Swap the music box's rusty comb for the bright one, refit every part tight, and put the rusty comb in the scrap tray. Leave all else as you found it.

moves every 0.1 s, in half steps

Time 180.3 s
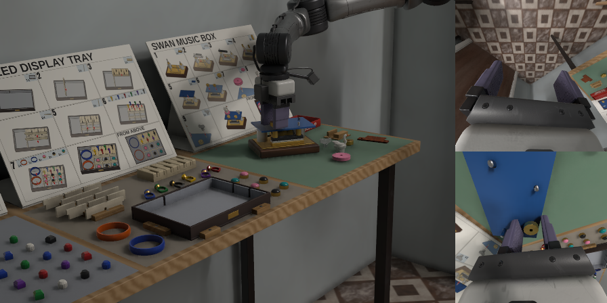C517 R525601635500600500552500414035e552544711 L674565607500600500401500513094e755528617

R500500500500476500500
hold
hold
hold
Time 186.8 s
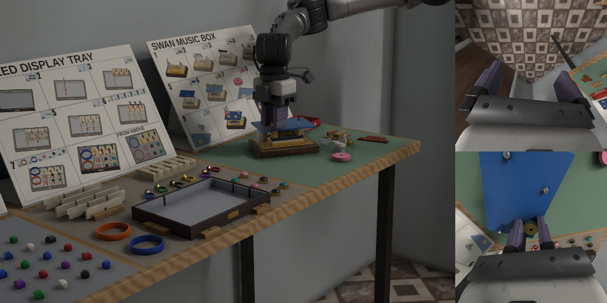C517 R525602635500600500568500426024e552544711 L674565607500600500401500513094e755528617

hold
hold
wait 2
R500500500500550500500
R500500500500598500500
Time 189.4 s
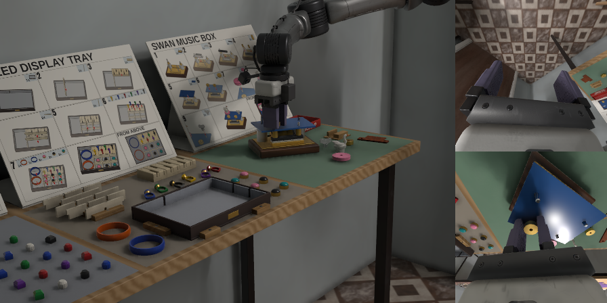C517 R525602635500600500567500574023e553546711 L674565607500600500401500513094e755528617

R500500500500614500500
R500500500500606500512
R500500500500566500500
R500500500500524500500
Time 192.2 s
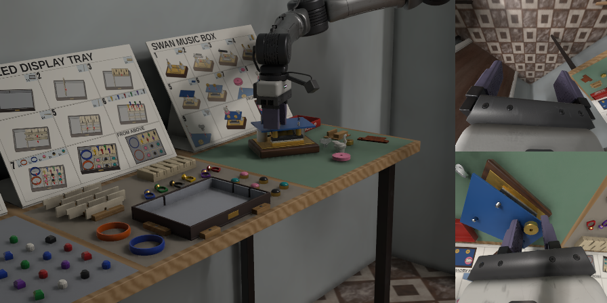C517 R525602635501600500468501405035e553545711 L674565607500600500401500513094e755528617

R500500500498386500500
R500500500498384500500
R500500500500384500500
R500500500500394500465e500494500
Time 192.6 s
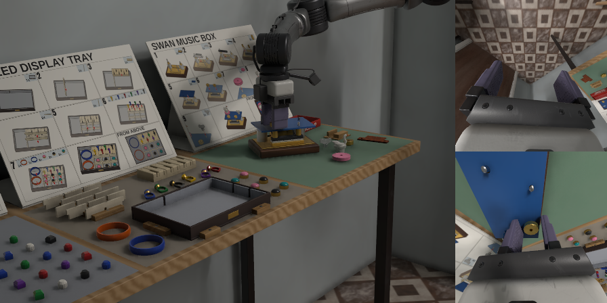C517 R525602635500600500552500414035e552545711 L674565607500600500401500513094e755528617

R500500500500434500500
hold
hold
hold
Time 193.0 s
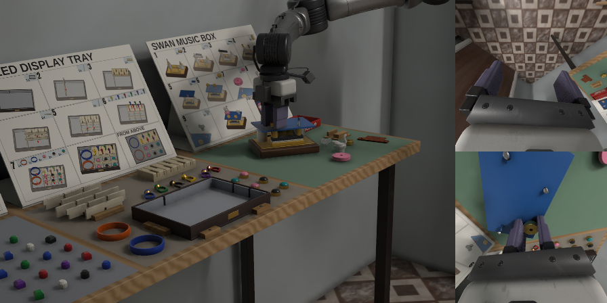C517 R525602635500600500567500426024e552544711 L674565607500600500401500513094e755528617

hold
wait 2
R500500500500548500504
R500500500500596500500
R500500500500612500500
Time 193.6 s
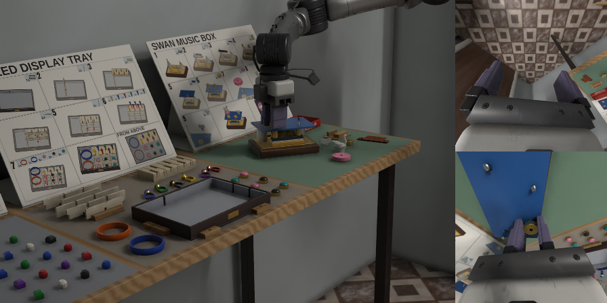C517 R525602635500600500537500407023e552544711 L674565607500600500401500513094e755528617

R500500500500614500500
R500500500500614500500
R500500500500614500500e498494500
R500500500500614500500
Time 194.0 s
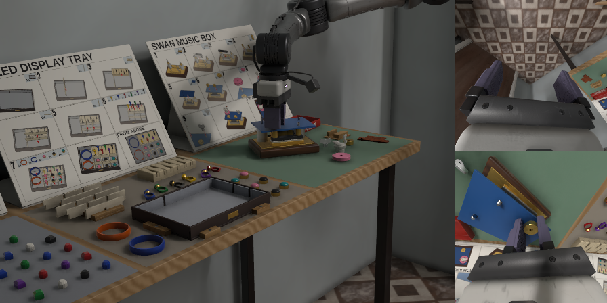C517 R525602635500600500453500412024e552544711 L674565607500600500401500513094e755528617

R500500500500616500500
R500500500500616500500
R500500500500614500500
R500500500500614500500
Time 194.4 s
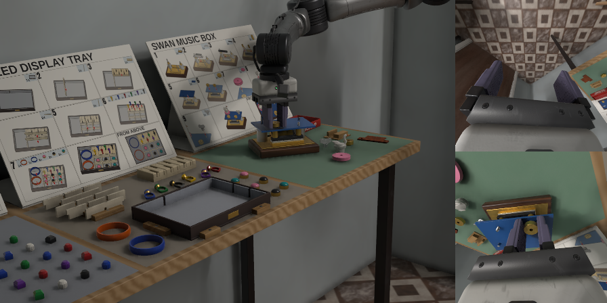C517 R525602635500600500402500480024e552545711 L674565607500600500401500513094e755528617

R500500500500614500500
R500500500500614500500
R500500500500614500500
R500500500500616500500
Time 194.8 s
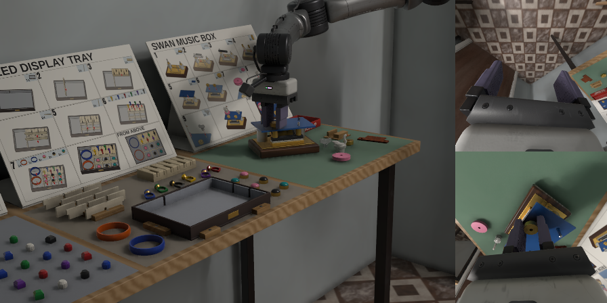C517 R525602635500600500415500553024e553546711 L674565607500600500401500513094e755528617

R500500500500616500500e500498498
R500500500500614500500
R500500500500614500500
R500500500500614500500
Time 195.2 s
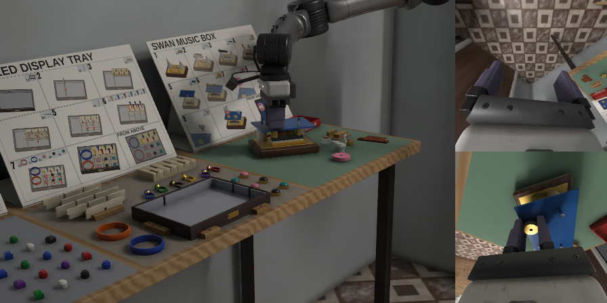C517 R525602635500600500497500600024e553546711 L674565607500600500401500513094e755528617

R500500500500614500500
R500500500500614500500
R500500500500616500500
R500500500500616500500e500498500
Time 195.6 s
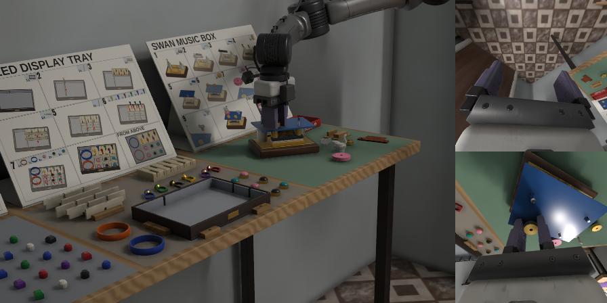C517 R525602635500600500575500567024e553547711 L674565607500600500401500513094e755528617

R500500500500606500511
R500500500500566500500
hold
hold
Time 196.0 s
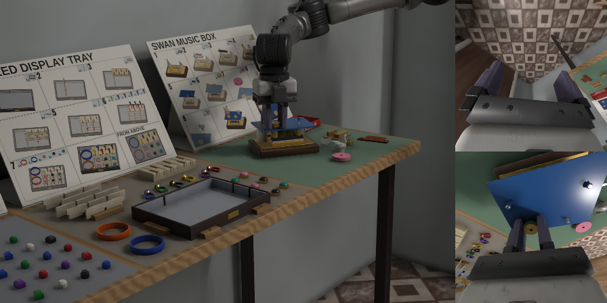C517 R525602635500600500598500521024e553547711 L674565607500600500401500513094e755528617

R500500500500500500500
hold
R500500500500492500500
R500500500500452500500
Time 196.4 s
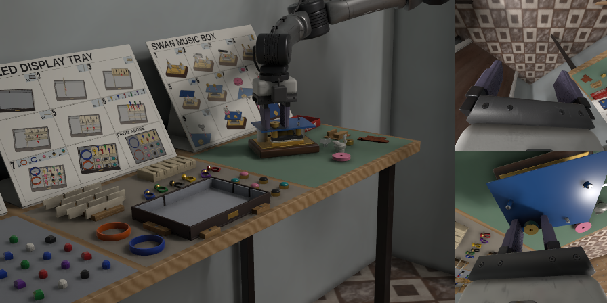C517 R525602635500600500597500524035e553547711 L674565607500600500401500513094e755528617

R500500500500408500500
R500500500500388500500
R500500500500386500500
R500500498500386500500
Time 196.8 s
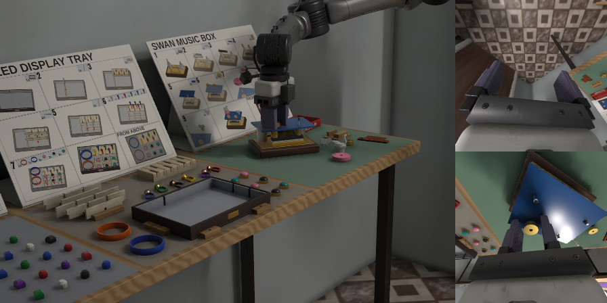C517 R525602635500600500553500585035e553547711 L674565607500600500401500513094e755528617

R500500498500384500500
R500500500500384498500
R500500502500386498500e496488501
R500500500500386500500
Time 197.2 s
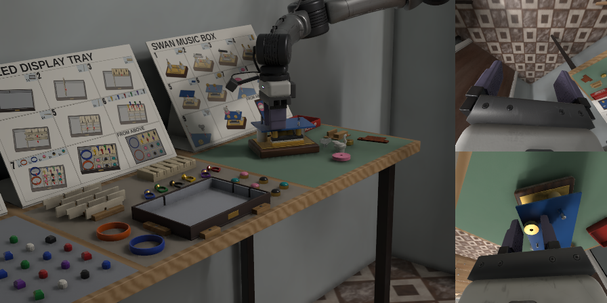C517 R525602635500600500469500595035e553546711 L674565607500600500401500513094e755528617

R500498500500386500500
R500500500500386500500
R500500500500386500500
R500500500500386500500
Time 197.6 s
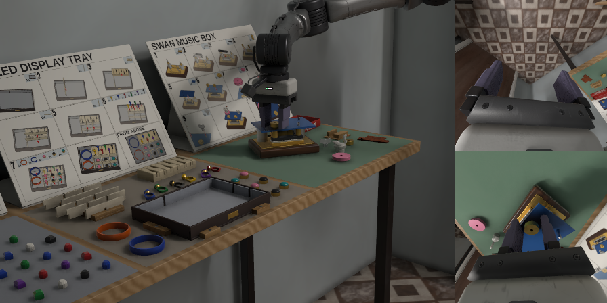C517 R525602635500600500407500538035e553545711 L674565607500600500401500513094e755528617

R500500500500384500500
R500500500500386500500
R500500500500386500500
R500500500500386500500
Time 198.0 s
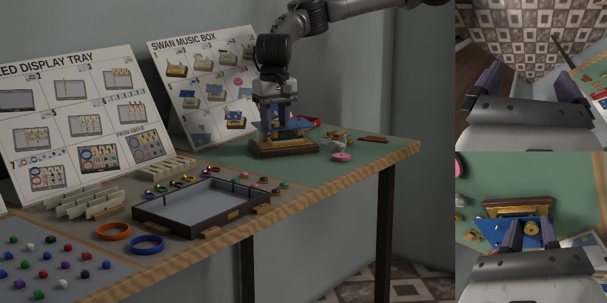C517 R525602635500600500412500453035e553545711 L674565607500600500401500513094e755528617

R500500500500386500500
R500500500500386500500
R500500500500384500500e498488498
R500500500500384500500
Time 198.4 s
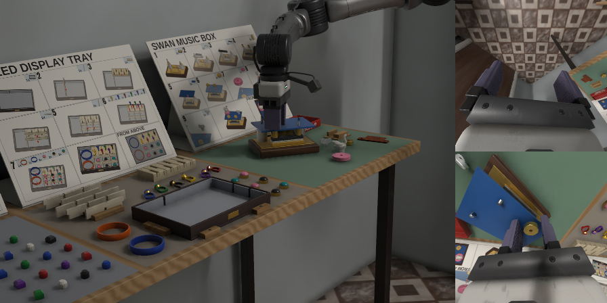C517 R525602635500600501479501402035e552544711 L674565607500600500401500513094e755528617

R498498500498386500500
R500502500500386500500
R500502502500394500493
R500500500500434500500
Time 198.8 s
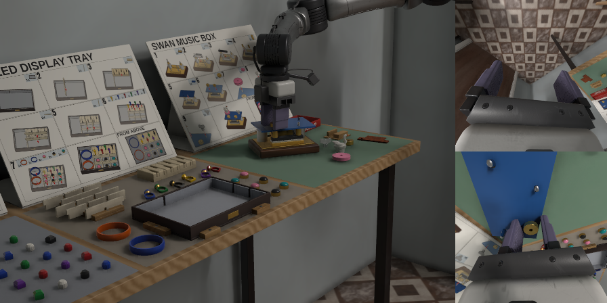C517 R525602635500600500560500420035e552544711 L674565607500600500401500513094e755528617

R500500500500478500500
R500500500500496500500
R500500500500500500493
hold
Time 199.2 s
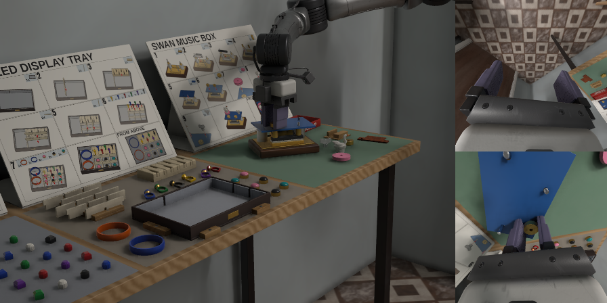C517 R525602635500600500568500426024e552544711 L674565607500600500401500513094e755528617

R500500500500500500493
hold
hold
hold
R500500500500544500500
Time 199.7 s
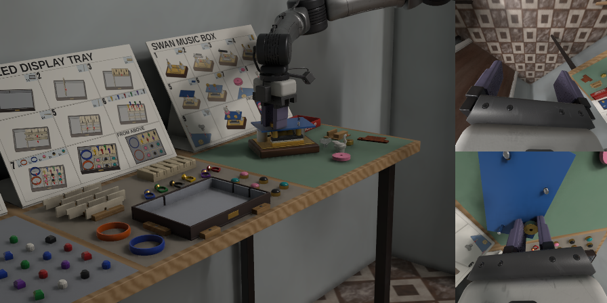C517 R525602635500600500568500426024e552544711 L674565607500600500401500513094e755528617

R500500500500590500500
R500500500500604500500
R500500500500604500500
R500500500500606500500
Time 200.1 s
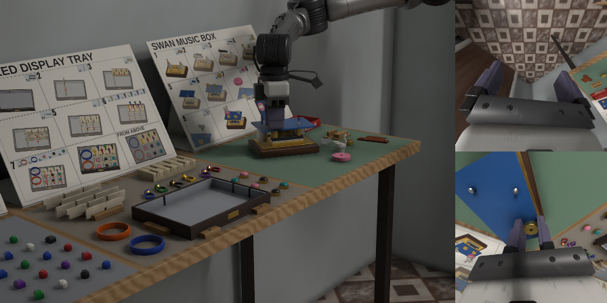C517 R525602635500600500501500400024e552544711 L674565607500600500401500513094e755528617

R500500500500606500500
R500500500500606500500
R500500500500604500500
R500500500500604500500e500496500
